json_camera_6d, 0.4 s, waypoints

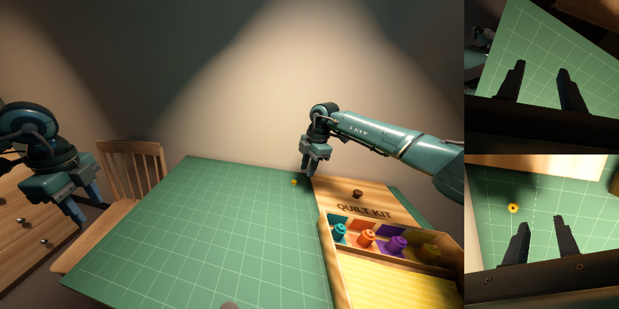R 277 56 570, 1 86 51, 11 51 -86, 33. L -340 126 366, 0 86 51, -3 -51 86, 44. Base. Head -1 31. Camera 1262, 0 -86 -52
{"right": {"position": [0.277, 0.056, 0.570], "rotation": [0.994, -0.059, 0.089, 0.107, 0.507, -0.856], "gripper": 0.033}, "left": {"position": [-0.340, 0.126, 0.366], "rotation": [-1.000, 0.012, -0.024, -0.027, -0.509, 0.861], "gripper": 0.044}, "base": [0.000, 0.000, 0.000], "head": [-0.015, 0.542]}

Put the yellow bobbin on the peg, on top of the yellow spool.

{"right": {"position": [0.278, 0.056, 0.569], "rotation": [0.994, -0.057, 0.089, 0.106, 0.510, -0.854], "gripper": 0.033}, "left": {"position": [-0.339, 0.125, 0.365], "rotation": [-1.000, 0.010, -0.025, -0.027, -0.509, 0.860], "gripper": 0.044}, "base": [0.007, 0.006, 0.022], "head": [-0.015, 0.542]}
